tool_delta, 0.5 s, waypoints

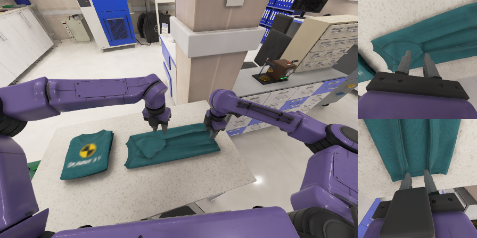R 156 494 327, 0 100 0, -26 0 96, 34. L -82 429 302, 0 100 0, 97 0 -26, 34. Base. Head -5 50. Camera 540, 0 77 64, 100 0 0

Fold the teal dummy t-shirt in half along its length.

R506465472500501569500 L578571504501503466500 B500500500 E499500
